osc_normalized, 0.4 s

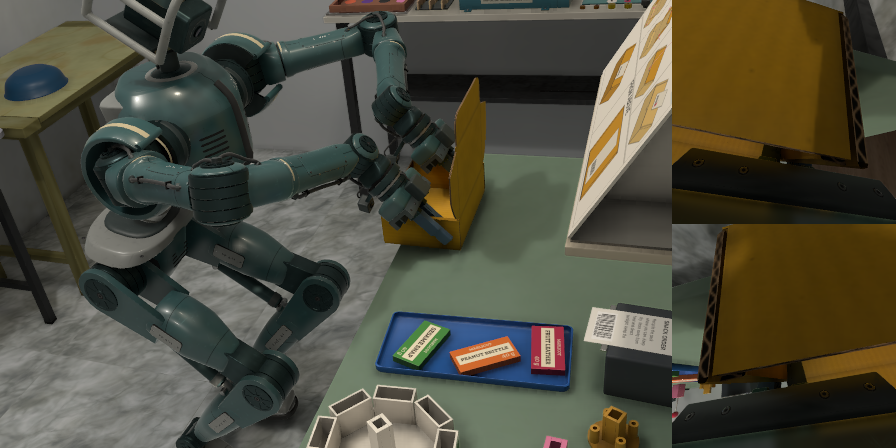R 574 -87 768, 71 0 -71, 0 100 1, 8. L 573 108 767, 69 0 -72, 0 100 0, 9. Base. Camera 895 -1168 1529, -37 76 -53, 92 36 -14

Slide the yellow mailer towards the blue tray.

[0.000, 0.000, 0.000, 0.000, 0.000, 0.000, 0.92, 0.000, 0.000, 0.000, 0.000, 0.000, 0.000, 0.83, 0.265, -0.326, 0.002]
